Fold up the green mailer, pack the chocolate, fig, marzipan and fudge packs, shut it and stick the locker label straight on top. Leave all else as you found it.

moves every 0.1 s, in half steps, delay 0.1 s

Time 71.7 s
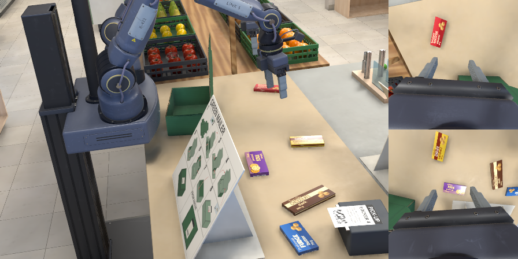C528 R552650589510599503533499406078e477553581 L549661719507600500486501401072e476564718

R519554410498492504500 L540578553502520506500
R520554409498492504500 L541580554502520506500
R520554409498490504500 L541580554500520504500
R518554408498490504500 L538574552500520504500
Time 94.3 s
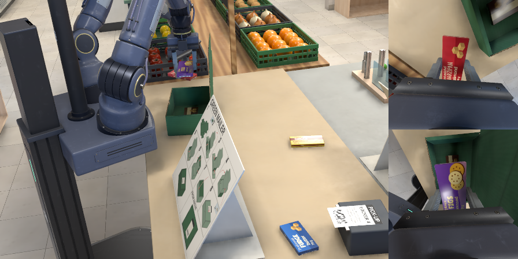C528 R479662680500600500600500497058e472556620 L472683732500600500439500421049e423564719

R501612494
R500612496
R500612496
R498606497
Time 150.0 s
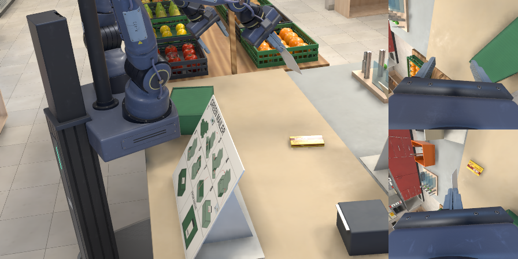C528 R555616602558577527431564467000e452545560 L510637689545587522422550463082e422538685

hold
hold
hold
B499501499
B495506493
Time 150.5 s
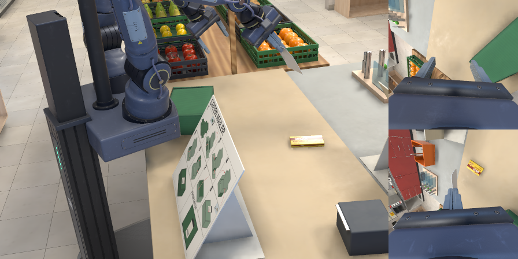C528 R555616602558577528431564467000e452545560 L510637689545587522422550462082e422538685

B488514484
B481523474
B475530465
B469538457
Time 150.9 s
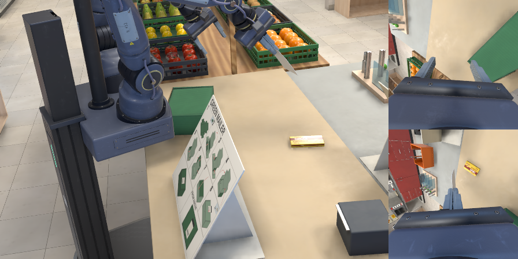C528 R545616597559577524429564471000e436545562 L505637687546587519420550467082e415538689

R497498502 B465543452
B461549445
B459552441
B458553440
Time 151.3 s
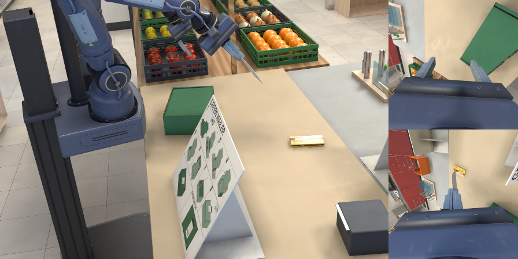C528 R516616589562577515425564481000e402545570 L489637683549587512416550479082e400538699

B456555438
B458552441
B460550443
B463546448
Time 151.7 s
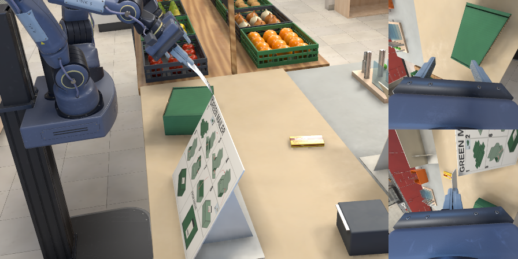C528 R480616584564577504423564495000e365545585 L470637682550586503414550494082e386538712

B466542452
B472534461
B477528468
B484520478
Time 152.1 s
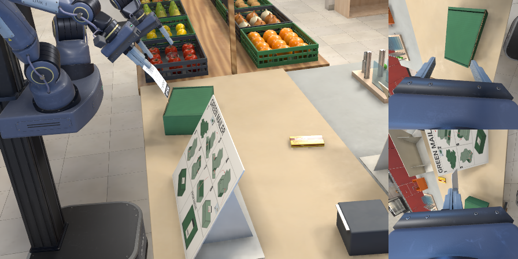C528 R453616585564577495424564505000e341545600 L456637683550586497414550506082e378538723

B491511487
hold
hold
hold
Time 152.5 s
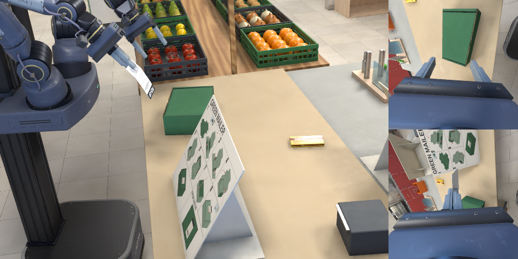C528 R447616585564577493424564508000e337545603 L453637683550586495414550509082e376538725

hold
hold
R497500502 L497500502
R498508501e500510500 L498510501e500510500
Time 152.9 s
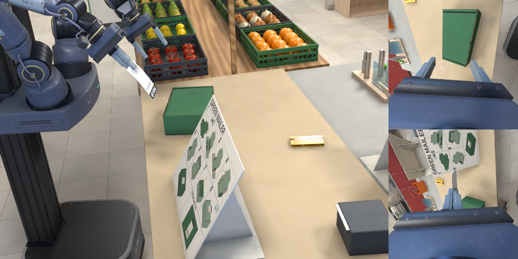C528 R447616585564577493424564508000e337545603 L453637683550587495414550509082e376538725

R498520501e500524500 L498522501e500524500
R499534503e500538500 L499534503e499536503
R499544503e500542500 L499542503e500542500
R498552501e504542500 L498552501e503544493
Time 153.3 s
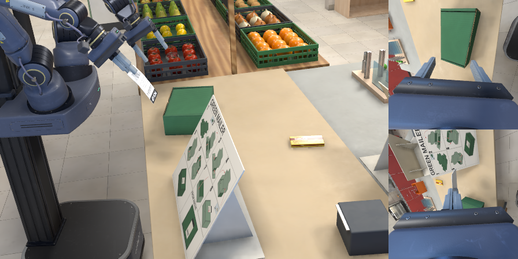C528 R447622585564577493424564508000e337552603 L454643683550587495414550509082e376545725

R497552502e503542501 L498554501e504544491
R498544504e501542502 L498546501e501542497
R498540504e500542500 L497540502e498542501
R498536501e500542500 L497536502e498542504
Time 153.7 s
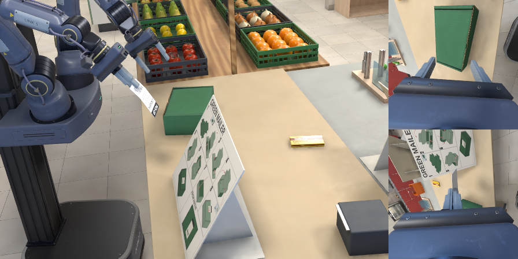C528 R447633585564577493424564508000e338561603 L454654683550587495414550509082e377554724

R498538501e500542500 L498538501e498542501
R498540501e500544500 L499542503e500544500
R498542501e499544498 L499542503e500544500
R498542501e500542500 L499542503e500542500
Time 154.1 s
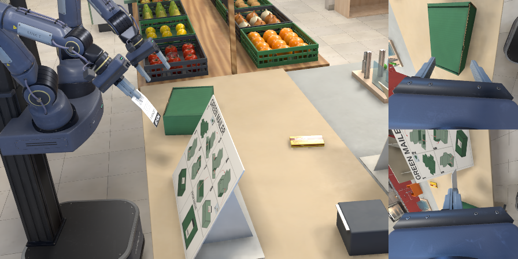C528 R447642585564577493424564508000e338570603 L454663683550587495414550509082e377563724

R498540504e500542500 L498542501e500542500
R498540504e500542500 L498542501e500542500
R498538501e500542500 L498540501e500542500
R498540501e500542500 L498538501e499542503
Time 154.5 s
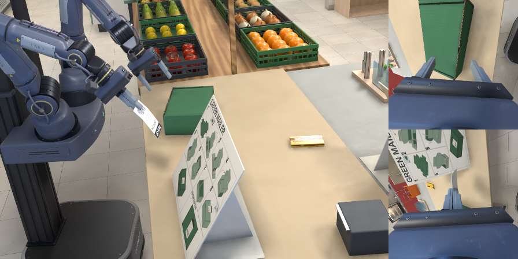C528 R447651585564577493424564508000e338579603 L454672683550587495414550509082e377572724

R498536501e497544499 L498536501e499542506
R499528503e494544499 L497528502e495540510
R498514501e496528500 L498516501e495526508
hold
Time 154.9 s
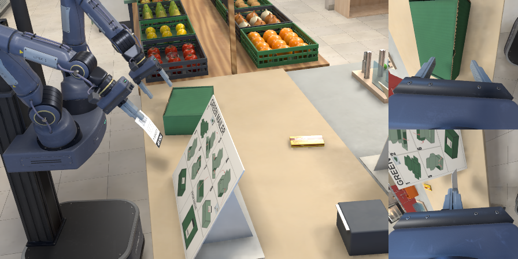C528 R447658585564577494424564508000e337587603 L453679683550587495414550509082e376580725

R498498501 L499500503
hold
hold
hold
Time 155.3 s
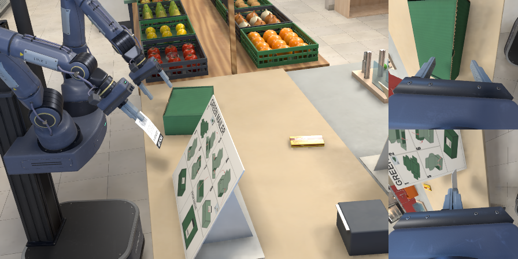C528 R447658585564577493424564508000e337587603 L454679683550587495414550509082e376580725

R514502545 L532496513497502514460
R531504587 L567494524493502526460
R541508609 L588494534490502533460
R540506607 L584494532492504531460
